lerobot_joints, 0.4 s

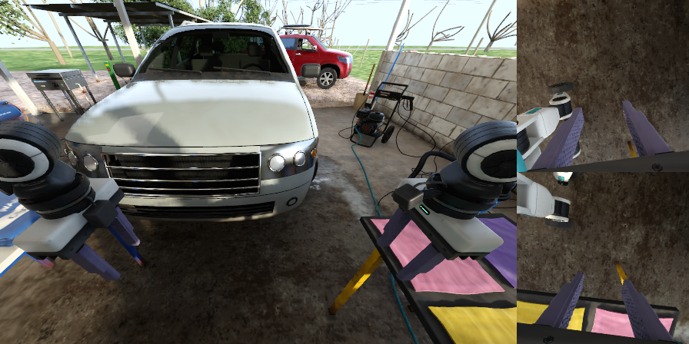R joints 94 72 -83 129 98 -98 -33, 339 -290 208, 0 0 -100, 100 0 0, 60. L joints 95 72 -84 129 98 -97 -33, 340 290 208, 0 0 -100, 100 0 0, 61. Torso joints 390. Base. Head 0 37. Camera 156 0 573, 80 0 -60, 0 -100 0
{"right_j1.pos": 93.9, "right_j2.pos": 72.1, "right_j3.pos": -83.2, "right_j4.pos": 129.2, "right_j5.pos": 97.7, "right_j6.pos": -97.6, "right_j7.pos": -32.5, "right_grip.pos": 47, "left_j1.pos": 95.1, "left_j2.pos": 72.2, "left_j3.pos": -84.3, "left_j4.pos": 129.1, "left_j5.pos": 97.9, "left_j6.pos": -97.0, "left_j7.pos": -32.7, "left_grip.pos": 48, "t1.pos": 390.1, "forward.pos": 0.0, "left.pos": 0.0, "turn_left.pos": 0.0, "pan.pos": -0.1, "tilt.pos": 37.2}

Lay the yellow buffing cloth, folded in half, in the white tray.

{"right_j1.pos": 93.9, "right_j2.pos": 72.3, "right_j3.pos": -83.2, "right_j4.pos": 129.2, "right_j5.pos": 97.7, "right_j6.pos": -97.5, "right_j7.pos": -32.7, "right_grip.pos": 47, "left_j1.pos": 95.1, "left_j2.pos": 72.1, "left_j3.pos": -84.3, "left_j4.pos": 129.0, "left_j5.pos": 97.9, "left_j6.pos": -97.0, "left_j7.pos": -32.6, "left_grip.pos": 48, "t1.pos": 390.1, "forward.pos": 17.5, "left.pos": -0.5, "turn_left.pos": -6.1, "pan.pos": -0.1, "tilt.pos": 37.2}
